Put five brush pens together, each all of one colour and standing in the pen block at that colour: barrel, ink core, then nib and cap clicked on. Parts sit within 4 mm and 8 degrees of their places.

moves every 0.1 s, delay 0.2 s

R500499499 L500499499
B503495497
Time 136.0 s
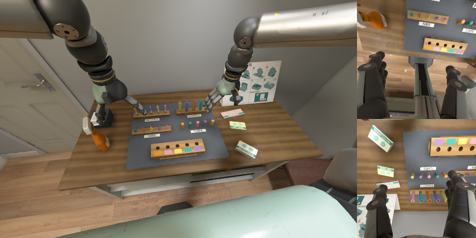C551 R552606359500600500402500483126t500425645i523574647m500574647r477574647e603512309 L450587325499600500598501518126t500576645i523426647m500426647r477426647e396497275

B510485491
B517474484
B519469481
L507501503 B516474484
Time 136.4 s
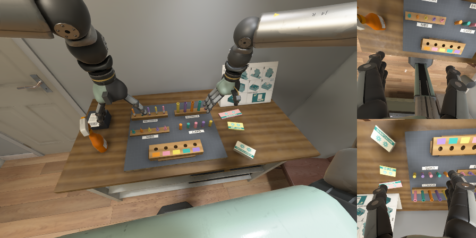C551 R553605360500600500402500483126t500425645i523574647m500574647r477574647e603512310 L450587326500600500598500518126t500576645i523426647m500426647r477426647e397497276

B508487493
hold
hold
hold
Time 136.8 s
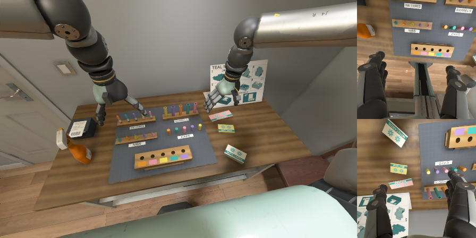C552 R551607357499600499401499483126t500425645i523574647m500574647r477574647e599511306 L449587323498600499598502517126t500576645i523426647m500426647r477426647e392497272

hold
R507505505
hold
hold
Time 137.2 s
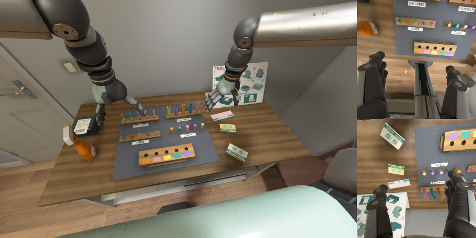C551 R553606359500600500402500483126t500425645i523574647m500574647r477574647e604512310 L450587325500600500598500518126t500576645i523426647m500426647r477426647e397498277

hold
hold
R497498497
R500499500
